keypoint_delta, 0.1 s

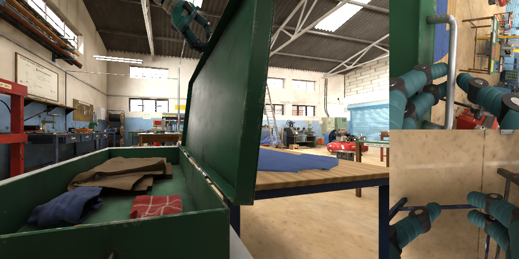R 439 165 155, 0 100 1, -98 0 -21, 29, tips 0 -23 145, 12 22 147, -12 23 146. L 50 -303 491, 73 48 48, 50 -86 11, 4, tips 0 11 144, 12 -13 146, -12 -6 146. Base. Head -12 0. Camera 204, 0 0 100, 100 0 0

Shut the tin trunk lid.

R500500500495500499504500501t500501500i500500500m500500500 L500499500498505499502497500t500485492i500513494m500512494 B500500500
